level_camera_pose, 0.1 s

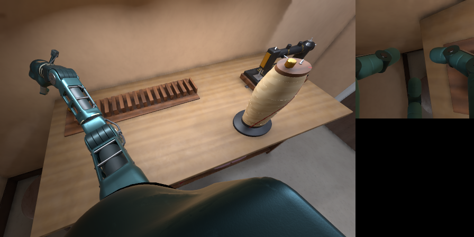R -573 421 501, -63 69 35, 61 72 -34, 43, tips 0 -29 152, 26 15 152, -26 15 152. Base. Head -36 54. Camera 632, 0 81 59, 100 0 0
R357605375437569535561572466043t500500500i500500500m500500500 B500500500 E500500

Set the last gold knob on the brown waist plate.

R357611375437569535561572466042
